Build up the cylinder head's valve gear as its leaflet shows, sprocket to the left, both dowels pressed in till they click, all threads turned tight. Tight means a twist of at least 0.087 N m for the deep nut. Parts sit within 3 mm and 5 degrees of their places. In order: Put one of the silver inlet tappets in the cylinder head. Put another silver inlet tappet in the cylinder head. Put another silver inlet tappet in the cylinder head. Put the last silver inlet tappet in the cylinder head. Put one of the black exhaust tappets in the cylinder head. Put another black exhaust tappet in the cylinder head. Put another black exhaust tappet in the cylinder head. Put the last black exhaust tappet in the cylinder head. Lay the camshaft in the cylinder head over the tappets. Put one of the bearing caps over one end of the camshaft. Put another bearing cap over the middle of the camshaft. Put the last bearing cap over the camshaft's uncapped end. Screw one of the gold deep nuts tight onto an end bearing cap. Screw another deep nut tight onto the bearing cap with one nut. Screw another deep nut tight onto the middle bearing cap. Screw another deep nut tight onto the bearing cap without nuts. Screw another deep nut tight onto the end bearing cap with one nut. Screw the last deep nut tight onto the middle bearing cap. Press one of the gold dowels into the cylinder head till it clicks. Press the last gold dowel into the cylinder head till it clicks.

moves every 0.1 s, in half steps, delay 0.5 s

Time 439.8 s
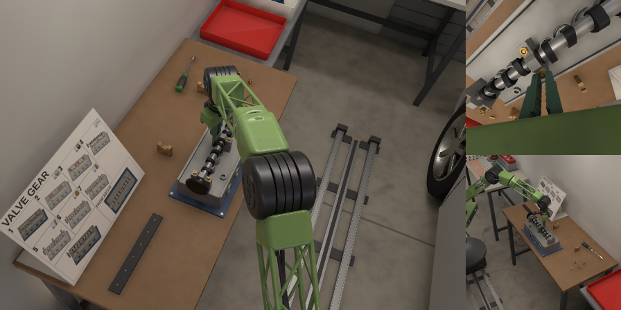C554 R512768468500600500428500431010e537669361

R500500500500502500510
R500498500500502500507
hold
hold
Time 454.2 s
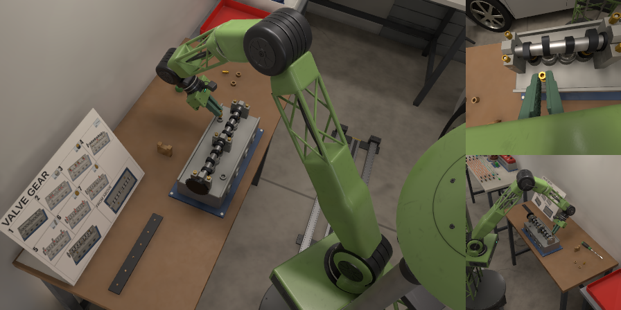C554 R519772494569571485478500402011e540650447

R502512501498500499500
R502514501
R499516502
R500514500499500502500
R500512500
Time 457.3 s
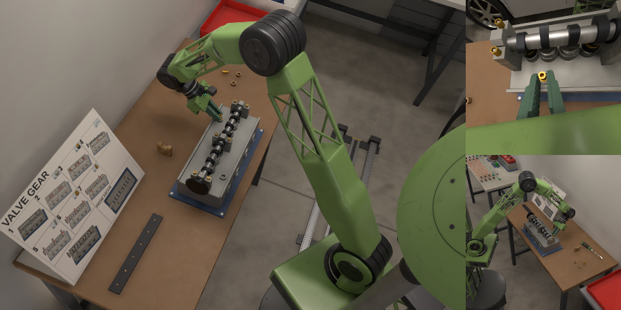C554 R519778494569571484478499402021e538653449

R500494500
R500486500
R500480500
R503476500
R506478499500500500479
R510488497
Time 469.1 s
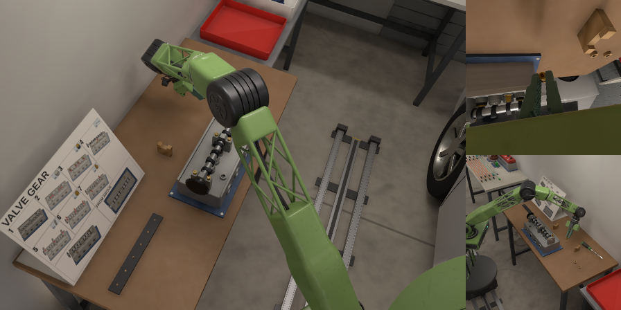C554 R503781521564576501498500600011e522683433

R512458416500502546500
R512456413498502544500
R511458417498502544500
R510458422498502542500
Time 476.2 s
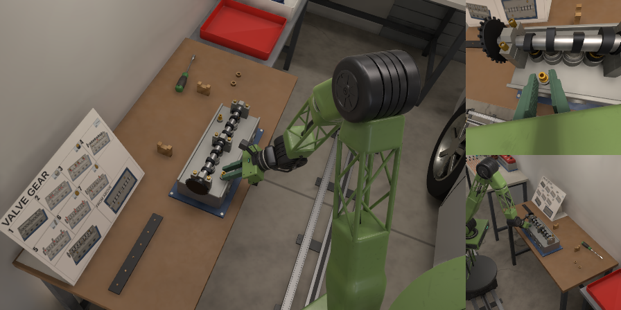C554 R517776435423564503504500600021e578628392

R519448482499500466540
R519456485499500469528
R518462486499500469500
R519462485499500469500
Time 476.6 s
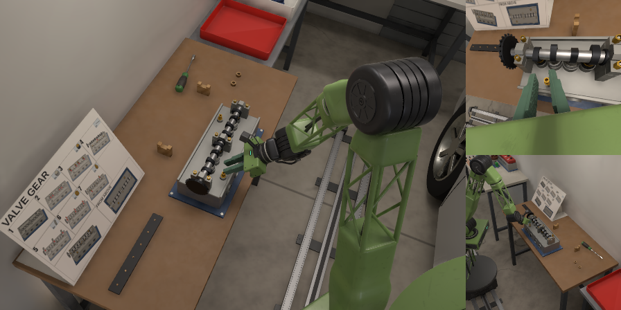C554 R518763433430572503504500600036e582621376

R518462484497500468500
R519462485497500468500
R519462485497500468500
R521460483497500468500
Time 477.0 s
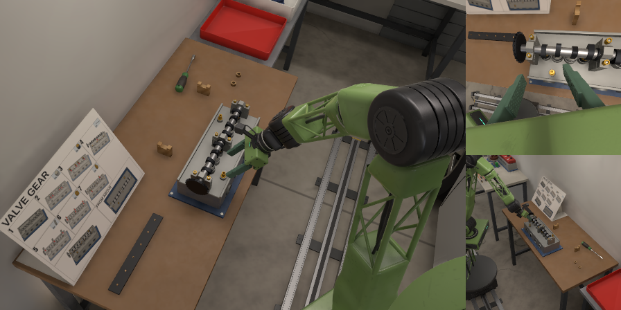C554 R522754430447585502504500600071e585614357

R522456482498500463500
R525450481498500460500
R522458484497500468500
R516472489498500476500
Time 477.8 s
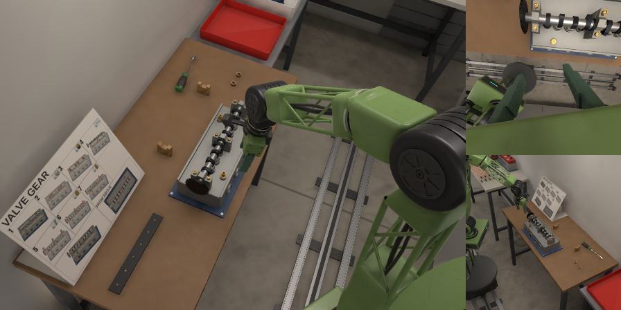C554 R531735423493600500504500600071e587611339

R500500500
hold
hold
hold
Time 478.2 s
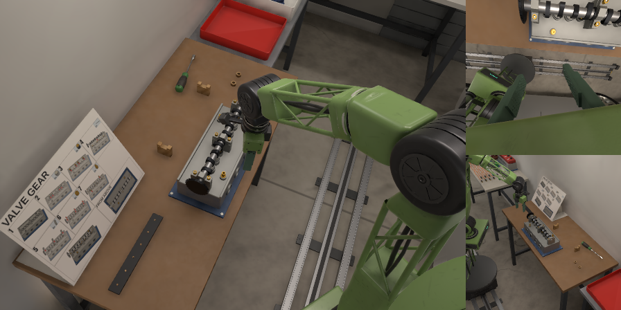C554 R533733422500600500504500600071e587611338

hold
hold
hold
hold
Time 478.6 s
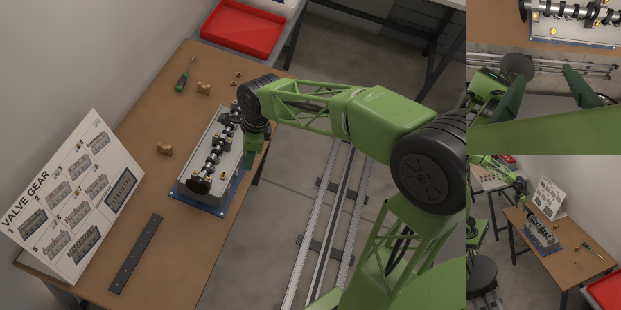C554 R533733422500600500503500600071e587611338

hold
hold
hold
hold
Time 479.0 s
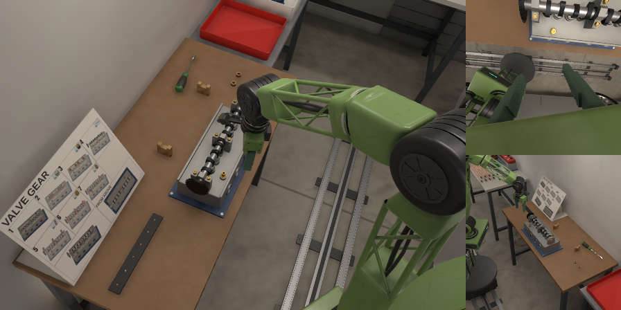C554 R533733422500600500503500600071e587611338

hold
hold
hold
hold
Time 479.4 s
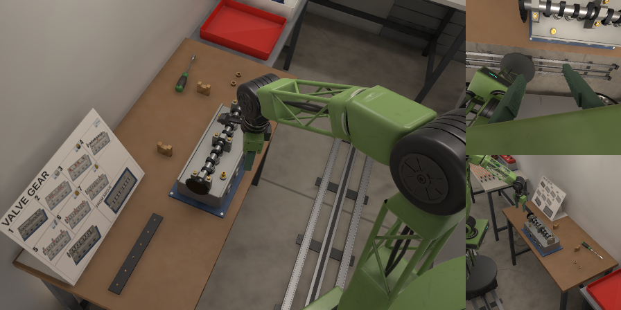C554 R533733422500600500503500600071e587611338

done
